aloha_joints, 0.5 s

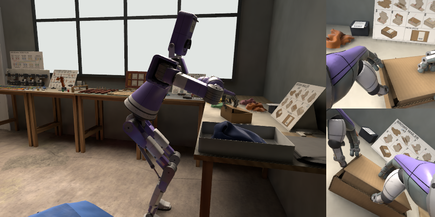R joints 100 17 -81 117 24 -90 75, 490 85 893, 20 6 -98, 94 28 21, 51, tips 15 14 124, 21 79 125, 4 81 125, -12 76 122. L joints 53 68 -30 129 44 -58 88, 497 204 880, 17 -54 -82, -93 -37 6, 50, tips 13 -14 124, 24 -79 125, 6 -80 125, -10 -41 66. Torso joints 359. Base. Camera 353 -1458 1165, -21 96 -20, 98 22 2
[0.926, 1.180, -0.527, 2.253, 0.769, -1.021, 1.531, 0.52, 0.013, -0.014, 0.124, 0.024, -0.079, 0.125, 0.006, -0.080, 0.125, -0.010, -0.041, 0.066, 1.740, 0.293, -1.412, 2.045, 0.426, -1.578, 1.307, 0.53, 0.015, 0.014, 0.124, 0.021, 0.079, 0.125, 0.004, 0.081, 0.125, -0.012, 0.076, 0.122, 0.359, 0.000, 0.000, 0.000]

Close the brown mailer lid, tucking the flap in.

[0.958, 1.216, -0.502, 2.271, 0.843, -1.052, 1.520, 0.53, 0.014, -0.014, 0.124, 0.023, -0.081, 0.126, 0.006, -0.079, 0.125, -0.010, -0.041, 0.066, 1.790, 0.233, -1.316, 1.872, 0.787, -1.640, 1.183, 0.54, 0.015, 0.014, 0.124, 0.021, 0.081, 0.125, 0.004, 0.079, 0.125, -0.012, 0.081, 0.122, 0.358, 0.000, 0.000, 0.000]
